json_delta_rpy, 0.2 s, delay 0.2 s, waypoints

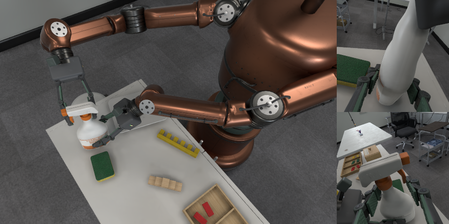R 694 -443 201, 51 70 -50, 81 -59 1, 62. L 685 -424 59, 66 -48 -57, -59 -81 0, 57. Camera 869 -75 838, -47 -20 -86, -53 85 9

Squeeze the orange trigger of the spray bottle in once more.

{"right": {"position": {"x": -0.5, "y": 0.6, "z": -1.8}, "rotation": {"roll": 0.5, "pitch": 0.3, "yaw": 0.2}, "grip": 0.24}, "left": {"position": {"x": 0.5, "y": -1.1, "z": -0.9}, "rotation": {"roll": 0.0, "pitch": -0.3, "yaw": -0.3}, "grip": 0.39}}
